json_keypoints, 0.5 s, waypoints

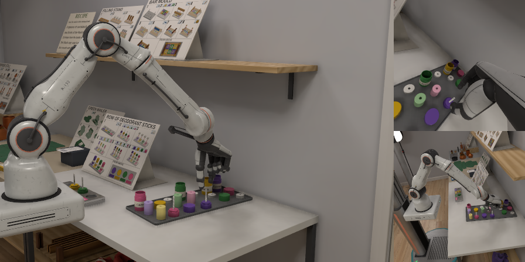R 689 -32 108, -1 10 -99, 91 42 3, 28, tips 21 32 176, 21 102 179, 9 62 105, -14 57 94, -31 56 85. Base. Camera -337 -1416 626, 57 80 -19, 82 -58 1
{"arm": {"points": [690.2, -44.9, 227.4, 666.9, -42.6, 107.3, 710.8, -22.3, 108.9], "thumb": [21.3, 32.2, 176.5], "index": [21.2, 102.0, 178.5], "middle": [9.0, 61.9, 105.4], "ring": [-14.0, 57.1, 94.0], "little": [-30.5, 55.8, 85.0]}, "base": [0.0, 0.0, 0.000]}

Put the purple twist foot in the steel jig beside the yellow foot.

{"arm": {"points": [688.8, -45.0, 151.7, 666.3, -43.1, 31.4, 710.2, -23.2, 33.2], "thumb": [21.3, 32.0, 176.5], "index": [21.0, 101.3, 178.4], "middle": [8.9, 62.1, 105.8], "ring": [-14.0, 57.6, 93.3], "little": [-30.2, 55.9, 85.0]}, "base": [-0.1, 0.0, 0.000]}
